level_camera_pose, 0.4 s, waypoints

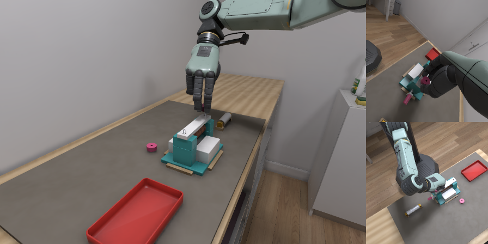R 68 195 560, -1 100 0, -32 0 -95, 22, tips 19 36 148, 31 77 150, 8 76 150, -13 52 68. Camera 334, 1 41 91, 100 -2 0
R517549390499600500468500405022t500500500i500500500m500500500r500500500

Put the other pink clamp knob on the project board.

R509549393500600500444500417006t500511498i500495499m500494498
